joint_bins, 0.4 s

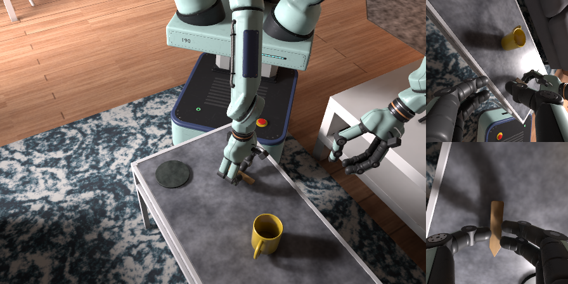R joints -47 79 -31 81 14 44 29, 570 121 420, 0 0 -100, 91 -42 0, 15, tips 0 -21 159, 15 16 160, -15 16 160. L joints 68 44 55 100 163 -52 -70, 582 399 591, 26 -48 -84, 14 -84 53, 30, tips 0 27 176, 15 -26 178, -15 -25 178. Torso joints 202. Camera 1311 224 1378, -65 -16 -74, -26 97 2

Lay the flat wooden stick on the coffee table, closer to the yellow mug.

128 131 123 123 133 133 141 0 128 128 128 128 128 128 128 128 128 128 128 128 128 128 128 128 50 128 128 128 128 128 128 128 128 128 128
